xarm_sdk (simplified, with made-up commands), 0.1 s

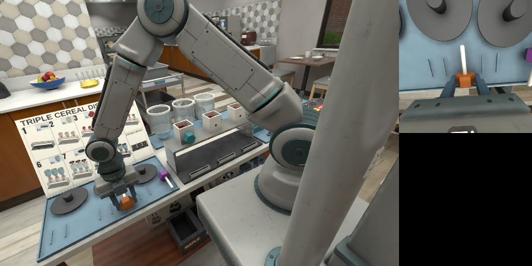R 333 398 28, 0 0 -100, 9 -100 0, 42. Base. Camera -144 337 502, 78 -37 -50, -46 -88 -7
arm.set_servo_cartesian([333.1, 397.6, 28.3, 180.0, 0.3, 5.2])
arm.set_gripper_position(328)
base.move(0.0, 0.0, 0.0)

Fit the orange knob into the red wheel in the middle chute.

arm.set_servo_cartesian([333.1, 396.8, 53.1, 180.0, 0.3, 5.2])
arm.set_gripper_position(267)
